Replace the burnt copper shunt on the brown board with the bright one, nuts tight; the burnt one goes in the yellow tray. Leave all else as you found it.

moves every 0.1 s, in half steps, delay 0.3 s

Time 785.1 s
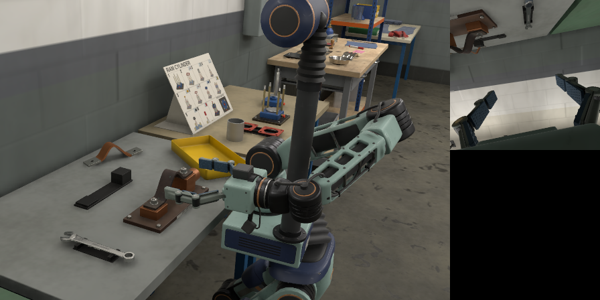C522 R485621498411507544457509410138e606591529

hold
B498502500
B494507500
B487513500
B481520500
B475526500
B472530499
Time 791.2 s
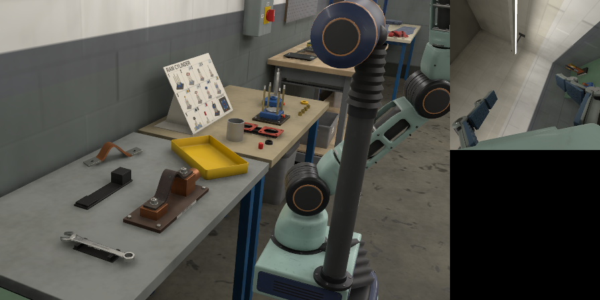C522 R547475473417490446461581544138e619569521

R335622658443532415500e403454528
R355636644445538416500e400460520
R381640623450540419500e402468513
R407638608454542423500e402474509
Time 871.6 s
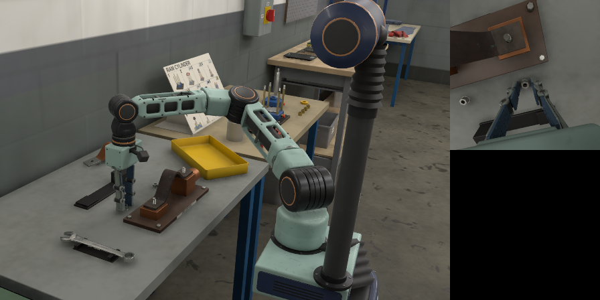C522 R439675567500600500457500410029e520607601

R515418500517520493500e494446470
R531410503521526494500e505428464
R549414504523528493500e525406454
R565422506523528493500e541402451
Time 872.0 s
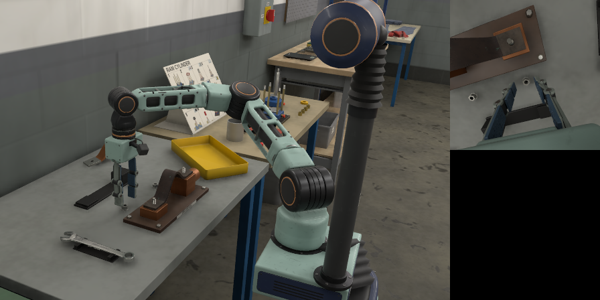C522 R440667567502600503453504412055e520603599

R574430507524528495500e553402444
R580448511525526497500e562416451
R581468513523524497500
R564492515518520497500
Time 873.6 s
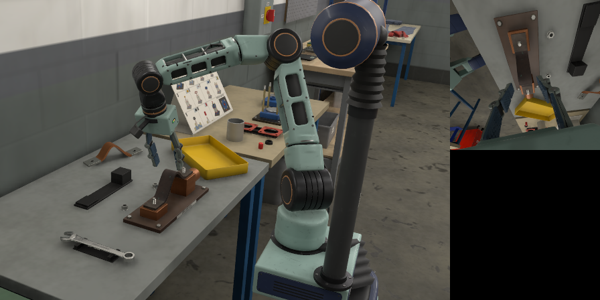C522 R469643571516593534406503535061e541560568

R500502500500502500500
hold
R500500500
hold
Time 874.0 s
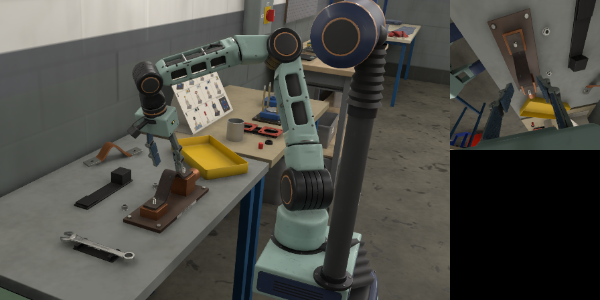C522 R469644572516593534409500541061e541559567

hold
R501512504
R504522509
R504530511501500502500
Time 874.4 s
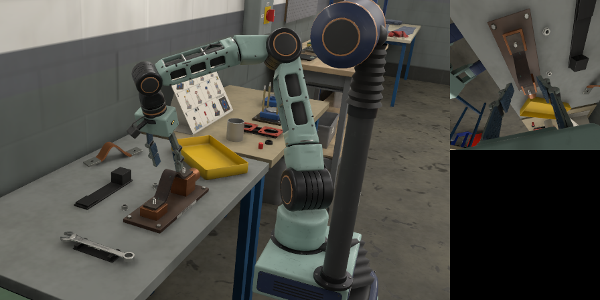C522 R469644572516593534409500542061e541560567

R505532513
R504530511
R504526509e497510514
R502514506
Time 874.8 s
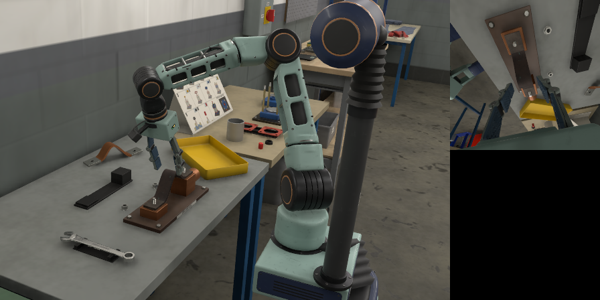C522 R470649574515593534409500542061e541560569

hold
hold
hold
R500500500500500500460
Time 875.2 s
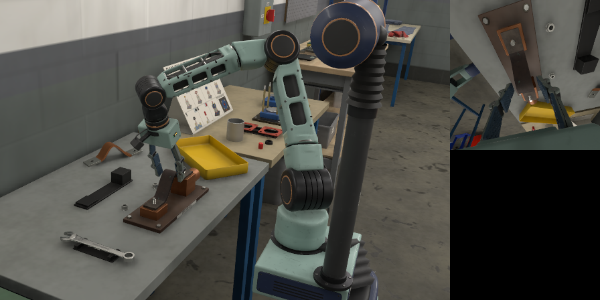C522 R470653575515593534409500542061e541562571

R500500500500500500460
R500500500500500500460
R500500500500500500460
R500500500500500500460
hold
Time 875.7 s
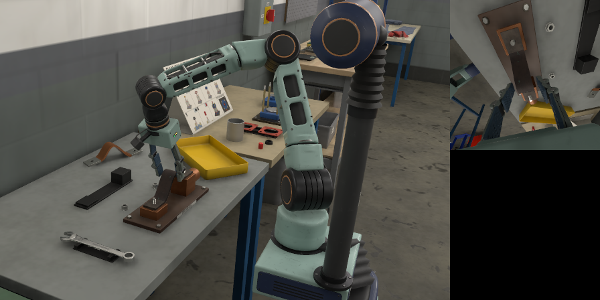C522 R470653575515593534409500542048e541562571

hold
hold
hold
hold
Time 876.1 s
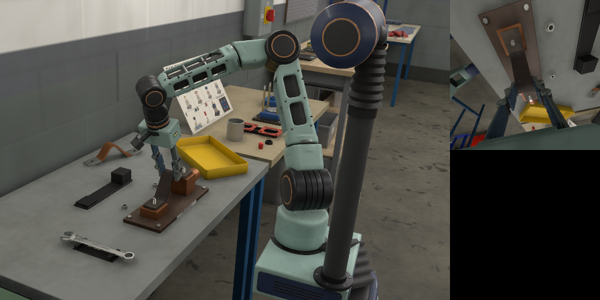C522 R470653575515593534409500542038e541562571

hold
R499500503
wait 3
R500484500
R500468500
R501456504500498500500
R502448510500496500500
R508446538497490499500e533494502
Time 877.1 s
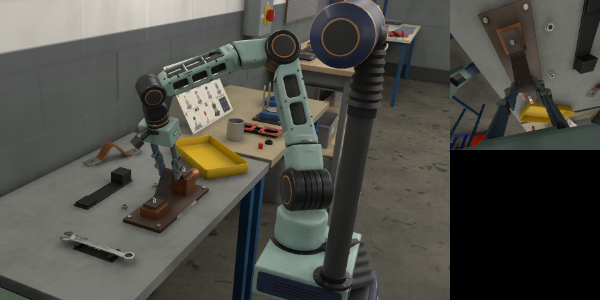C522 R470650576515593534409500542038e542561570

R518450562496484500500e545500516
R528462586496482500500e553508526
R530472596496480500500
R530482602496480500500
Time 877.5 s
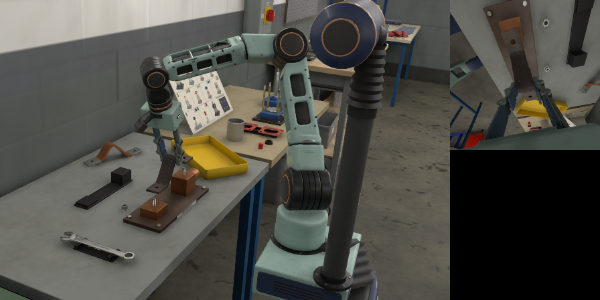C522 R472640583513594532406501535038e549560570

R531488606494480500500
R531496604494480500500
R531500604496480500500e537534545
R530504602496480500500e533538545
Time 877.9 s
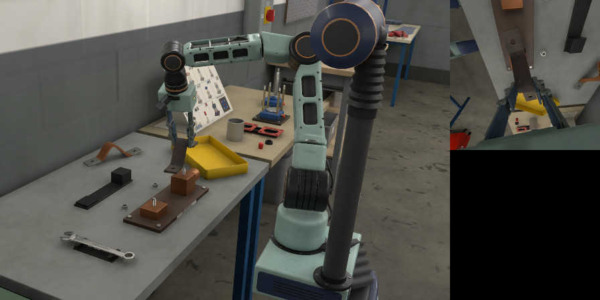C522 R478636602509595530402502522038e558562576

R530508602496478501500e531540541
R531514604496478501500
R530518602496478501500
R529526600496480501500
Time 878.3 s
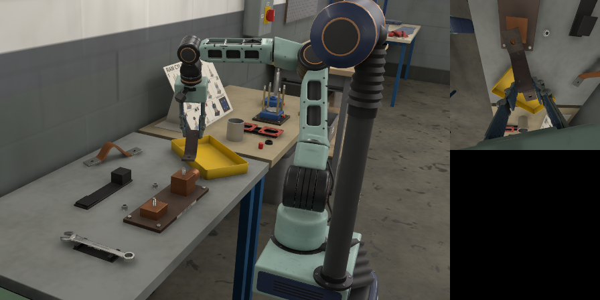C522 R486638627504596526400503504038e568572588

R528532597498480501500e516550539
R527544590498478501500
R523556579497478503500
R517564560499482503500
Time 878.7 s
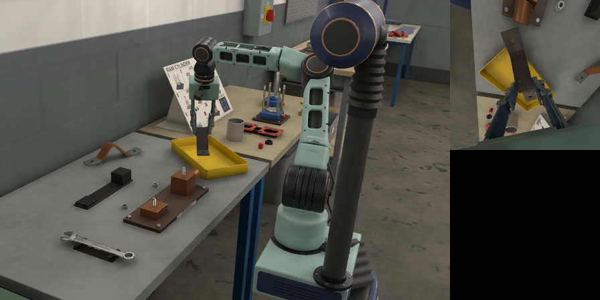C522 R492643647500597523401502490038e572579594

R512564541498484501500
R504550520500490500500e507534519
R500534506501494502500e507524512
R500524500
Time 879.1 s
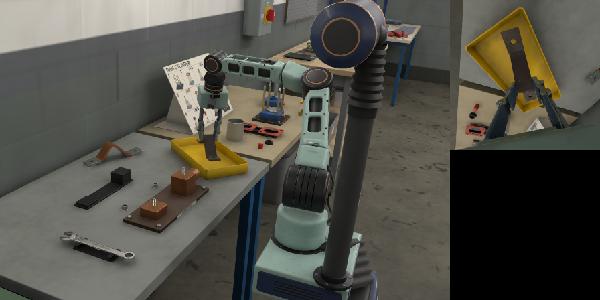C522 R497656663495598521403501475038e575591602

R501518497
R499510498
R499504498499500498527
hold
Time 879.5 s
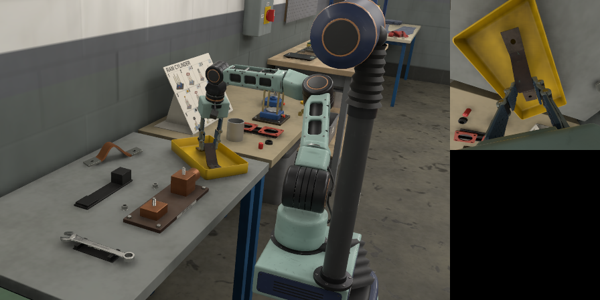C522 R497664665494598521404500470038e576596605

R499504498498500501500
hold
hold
hold
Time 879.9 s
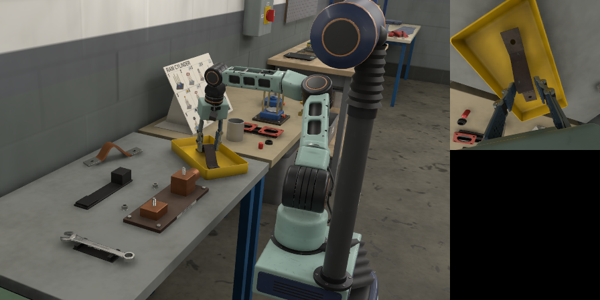C522 R497665664494598520405501470054e576597605

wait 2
R501484497
R500466494500502500500
R493450488497506503500
R478444483491512506500
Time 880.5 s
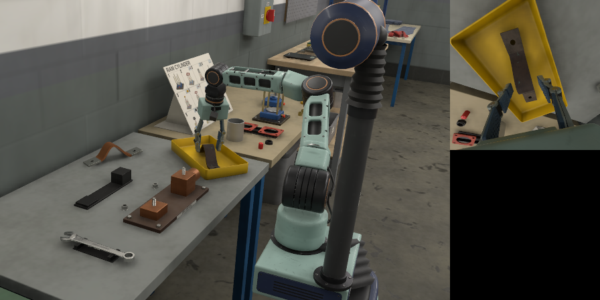C522 R497664664494598520404500470065e576597605

R453446480486520508500
R428454477482524509500e435502511
R414464474480526510500e423510513
R412474475480526508500e418514509
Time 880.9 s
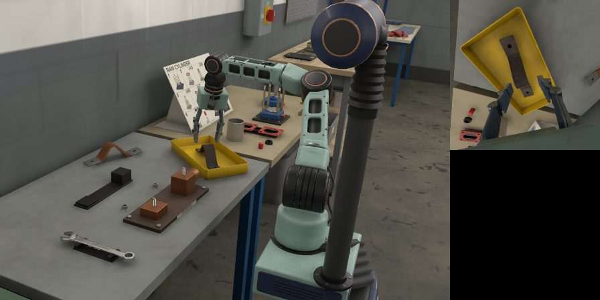C522 R492653661491598515402495479065e571592603

R411482475480526508500
R409488476480526508500
R408496474479526506500
R409504476481524506500
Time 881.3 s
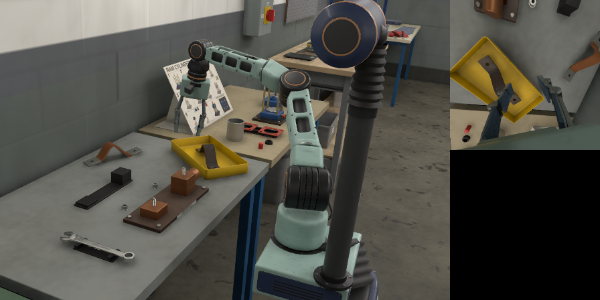C522 R473647656486599502401486500065e554595605

R414512478481524506500
R423520479482522503500
R447526485486518501500
R468526489489520500500
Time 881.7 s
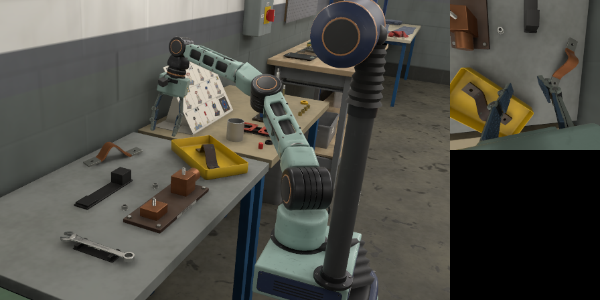C522 R456646651481598491403483519065e537599604

R488516496487550494500
R495504498482578488500
R500500500487562490500e503500503
R500502500493530494500
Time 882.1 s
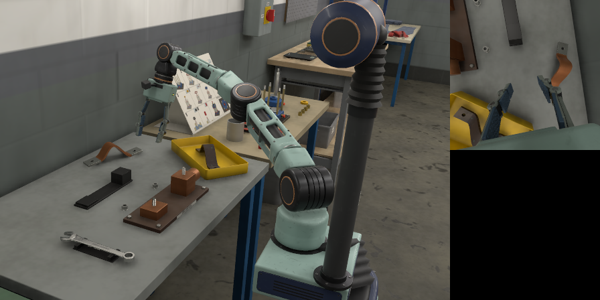C522 R446652648479596483411488544065e523606602

R500506500497514497500
R497504499497510499500
R500502500500506500500
R500500500500502500500
